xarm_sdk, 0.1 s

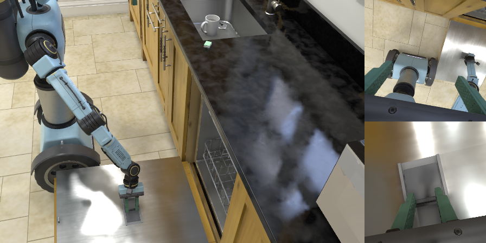R 294 -588 37, -8 -44 -90, -100 0 8, 34. L 416 -68 836, 0 0 -100, 0 -100 0, 110. Camera 220 -1537 1504, 21 69 -69, 97 -25 5
right.set_servo_cartesian([293.6, -587.5, 37.2, 174.7, -25.9, -87.7])
right.set_gripper_position(260)
left.set_servo_cartesian([416.4, -68.5, 835.9, 179.9, -0.1, 0.1])
left.set_gripper_position(850)

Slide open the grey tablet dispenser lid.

right.set_servo_cartesian([293.1, -589.5, 37.2, 175.2, -26.0, -88.0])
right.set_gripper_position(338)
left.set_servo_cartesian([416.5, -68.6, 836.1, 179.9, 0.0, 0.1])
